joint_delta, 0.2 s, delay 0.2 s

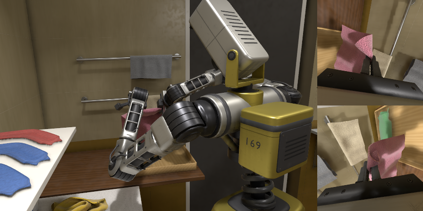R joints 106 5 -103 102 48 -93 25, 515 21 296, 83 -15 -53, -50 19 -84, 9. L joints 43 22 -23 115 25 -87 -72, 565 146 297, 82 -21 -53, 50 -20 84, 4. Torso joints 467. Base. Camera -421 558 571, 85 -47 -23, -49 -87 -3

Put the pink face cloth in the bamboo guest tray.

R464564475567472526524498 L469466452499439487529499
